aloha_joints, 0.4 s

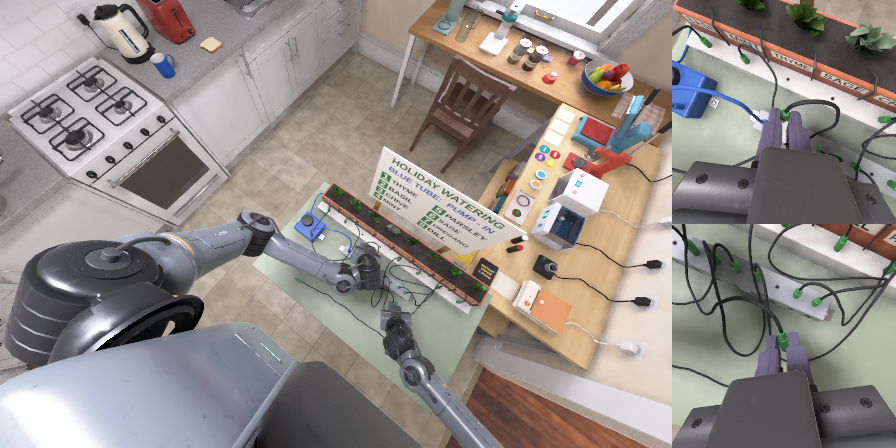R joints 21 47 -92 105 13 -51 48, 307 -155 1007, 46 13 -88, 52 -84 15, 11. L joints 28 15 -90 84 40 -86 59, 411 57 1049, 48 31 -82, 27 -94 -20, 10. Torso joints 786. Base. Camera 202 31 1891, 25 19 -95, 60 -80 0
[0.484, 0.255, -1.572, 1.458, 0.697, -1.508, 1.024, 0.11, 0.366, 0.814, -1.608, 1.834, 0.228, -0.882, 0.843, 0.12, 0.786, 0.000, 0.000, 0.000]

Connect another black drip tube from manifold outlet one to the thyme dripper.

[0.413, 0.184, -1.451, 1.189, 0.756, -1.227, 1.155, 0.00, 0.331, 0.799, -1.606, 1.783, 0.436, -0.730, 0.870, 0.00, 0.786, 0.000, 0.000, 0.000]
